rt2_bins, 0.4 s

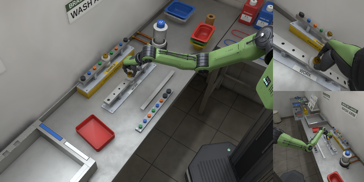R 622 -407 96, 0 0 -100, 74 -67 0, 15, tips 14 25 125, 17 66 125, 6 45 69, -10 42 61. Base. Camera 736 567 1183, -10 -61 -79, -99 14 1

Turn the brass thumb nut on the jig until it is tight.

0 128 128 128 128 128 128 198 126 111 132 126 145 132 128 128 128 128 128 128 128 128 128
